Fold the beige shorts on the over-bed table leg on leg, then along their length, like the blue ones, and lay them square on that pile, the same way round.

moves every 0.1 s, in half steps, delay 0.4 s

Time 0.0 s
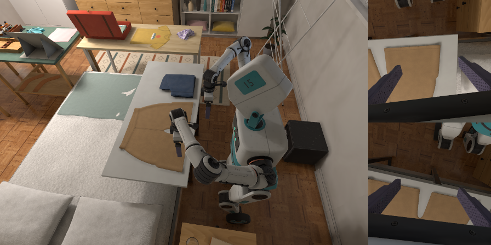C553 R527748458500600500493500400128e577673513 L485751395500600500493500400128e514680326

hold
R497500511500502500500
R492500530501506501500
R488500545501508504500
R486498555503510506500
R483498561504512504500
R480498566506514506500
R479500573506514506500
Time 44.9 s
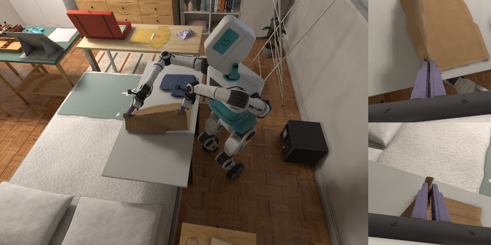C553 R383785480436575480490517598008e458722560 L485760465469594515523492597004e553669404

R504500443499492501500 L510500473500492500500 B500500477
R504500441499490501500 L509500472500490500500 B500500477
R504500438500490500500 L510500470499490499500 B500500477
R504498438500490500500 L509498469499492499500 B500500476
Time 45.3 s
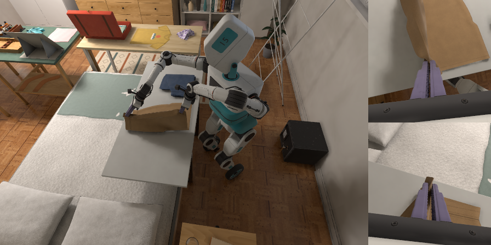C553 R383785481436575481491517598008e460722560 L484760466469594515523492597004e550668403

R504498438500490500500 L510500470500492500500 B500500476
R504500438500490500500 L509500472500490500500 B500500476
R505500436499492501500e491498456 L509500472500490500500 B500500476
R505500436499492501500e492496455 L509500469500490500500 B500500476
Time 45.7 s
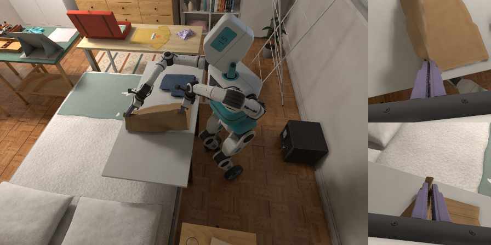C553 R383785482436575481491517598008e463723560 L484760466469594515523492597004e548667402

R505498436501490501500 L509500469500490500500 B500500477
R504498438501490501500 L510498470500490500500 B500500477
R504500438500490500500 L510498470500492500500 B500500477
R504500441500490500500 L509500472500492500500 B500500478
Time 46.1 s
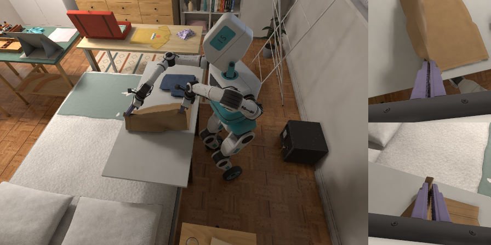C553 R383785482436575481491518598008e466723558 L484760466469594515523492597004e545666401

R504500441500492500500 L509500472499492499500 B500500479
R504500441499492501500 L508500470499490499500 B500500479
R504500443499492501500 L509500472500490500500 B500500480
R504500446500492500500 L509500475500492500500 B500500481
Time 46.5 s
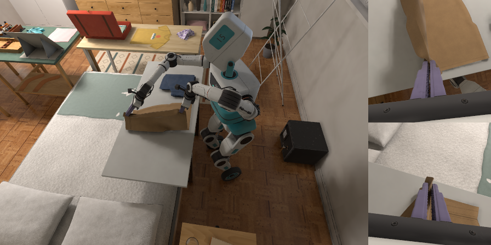C553 R383785482436574481491517598008e469724556 L484760466469594515523492597004e542665399

R504498446500492500500 L509500475500492500500 B500500482
R502500448500492500500 L507500476500494500500e520492492 B500500483
R504500452500492500500 L506498477500494500500e520492492 B500500485
R504498455499492501500 L507500479500494500500e516496490 B500500486
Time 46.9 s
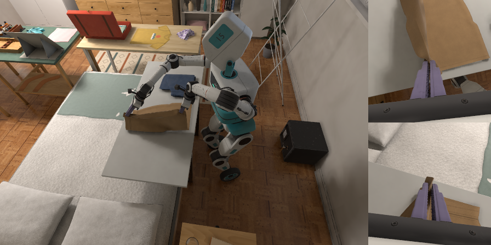C553 R383785482436574481491517598008e472725554 L484760466469594515523492597004e540664398

R504500458499494501500 L506500480500494500500e514498489 B500500487
R502500462500494500500 L506498483500494500500e512500489 B500500488
R502500465500494500500 L506500483500494500500 B500500489
R502498468501496501500 L505500485500494500500 B500500490
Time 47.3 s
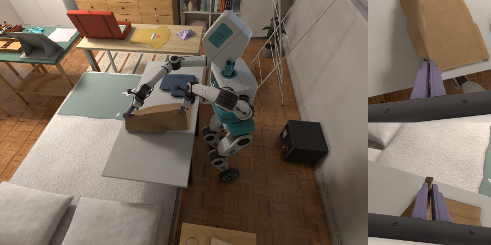C553 R383785480437575480490517598008e475726550 L484760465469594515523492597004e539663397

R503500472501496501500 L504498487 B500500492
R503500475 L504498487499498501500 B500500494
R502500479500498500500 L504500487499496501500 B500500495
R500500483500496500500 L503500492 B500500496
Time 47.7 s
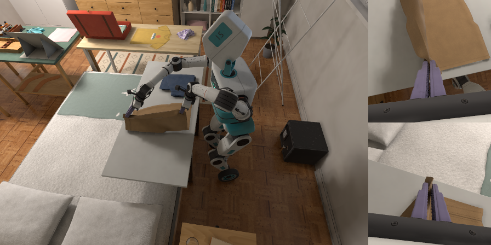C553 R383785479437575479489518598008e477726548 L485760465469594515522492597004e538663396

R499500487 L503500494500498500500
R500500489 L501500496
R502498490 L501498496
R500500494 L501498496
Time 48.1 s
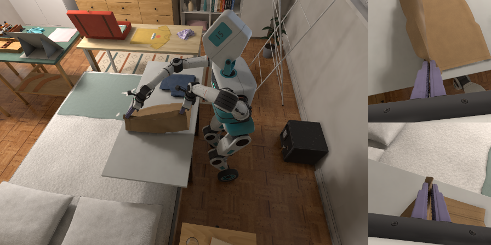C553 R384785477436574480489517598008e478727545 L485760464468594514521493598004e538662396

L501500499
R500500500500498500500
hold
hold
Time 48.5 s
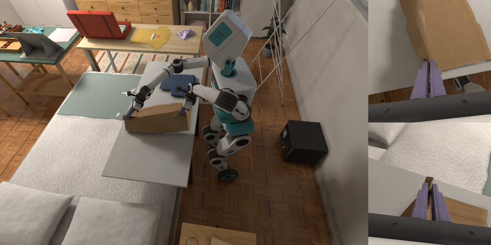C553 R384785475437575479488517598008e479727543 L485760463468594514520493598004e539663395

hold
hold
hold
hold
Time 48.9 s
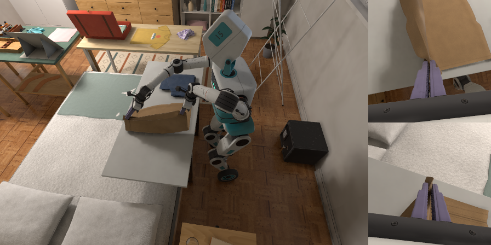C553 R384785475437575479487517598008e479727543 L485760463468594514520493598004e539663395

hold
hold
hold
hold
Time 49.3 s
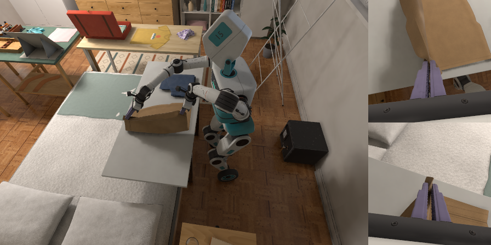C553 R384785475437575479487517598008e479727543 L485760463468594514520493598004e539663395

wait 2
Le496506493
Le481526477
Le470544463
Le465552461
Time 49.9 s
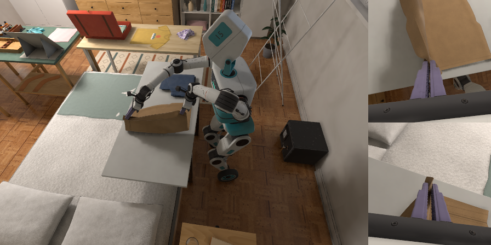C553 R384785475437575479487517598008e479727543 L485760463468594514520493598004e539663395

Le465554464
Le467558468
Le468560473
Le468560478
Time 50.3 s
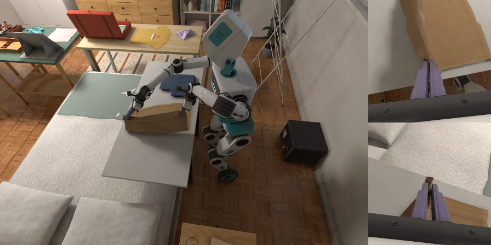C553 R384785475437575479487517598008e479727543 L485760463468594514520493598004e535668390

Le468560481
Le469560485
Le470562490
Le472564494
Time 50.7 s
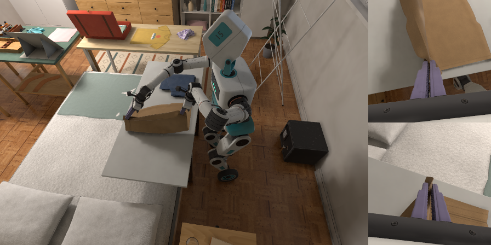C553 R384785475437575479487517598008e479727543 L485760463468594514520493598004e527681383

Le473564498
Le473566501
Le474564505
R500500503 L501502504e479548510
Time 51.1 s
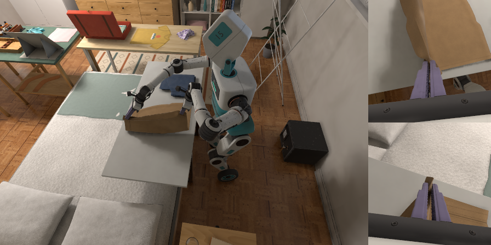C553 R384785475437575479487517598008e479727543 L485760463468594514520493598004e521694380

R501502507499500499500 L501502513e483520514
R501502510 L502504520499500499500
R501502513496500499500 L504506524
R501504516496500499500 L504506530499498496500
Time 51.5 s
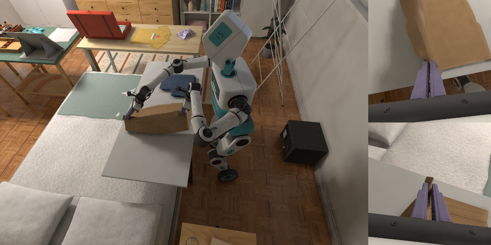C553 R384785475437575479487517598008e479727543 L485760463468594514520492598004e515709380

R501504518496500499500 L505508534
R501506518493500498500 L505512537499500496500
R502506520493500498500 L505514540499500496500
R502508523494498497500 L506516544499500496500
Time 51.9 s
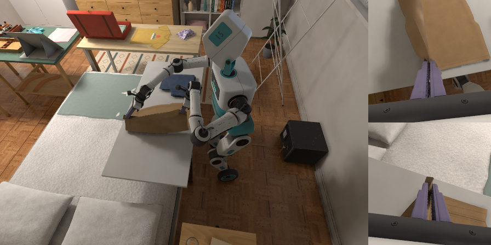C553 R384785477438575477487519597008e478727546 L486761466469594513520493598004e511711384

R501510524493498496500 L506520547499500496500
R502512526493500496500 L506524550497500494500
R501514527493500496500 L508526551497498494500
R502514528492500497500 L508528551499498496500
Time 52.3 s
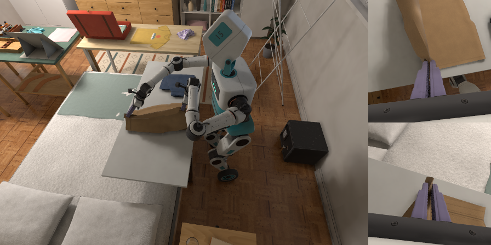C553 R384786481438574474488523596008e478728552 L487764475473595512519494598004e505710392

R502516528492500497500 L506532552500500494500
R502518526492498497500 L506534552499500493500
R502520526490498496500 L508538551497498494500
R501520527492500494500 L508540551497498494500
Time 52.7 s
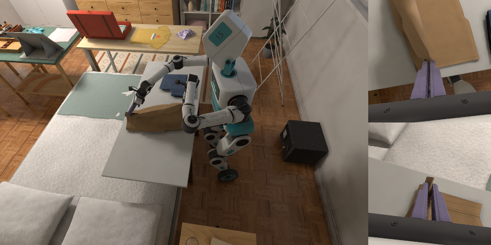C553 R385789487441575470488529595008e479730558 L488769486477597509518495598004e499711405

R501520524493500496500 L506542547499500493500
R502522523492500497500 L505544543499500493500
R502524520492500497500 L506546541499498496500
R500522520492500497500 L506548538499498496500
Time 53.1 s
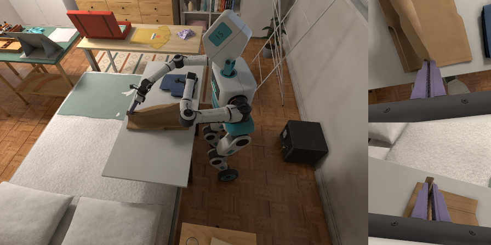C553 R385793493443574464488535593008e480734566 L490777497481598507517496599004e495715418

R501524518493498496500 L505546534497500494500
R500522517493498496500 L504546530497500494500
R501522513492500497500 L504544527500500494500
R501520513492500497500 L505542523500500494500
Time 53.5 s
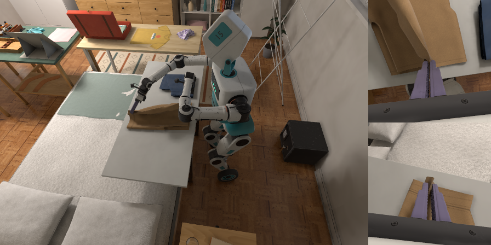C553 R386798498445573460489542590008e482737570 L491787507486599505516497599004e494720429

R501520510494500497500 L504540518499498496500
R500520508494500497500 L503538517499498496500
R500518506494500497500 L503534514
R500514506496500499500 L503530511500500497500
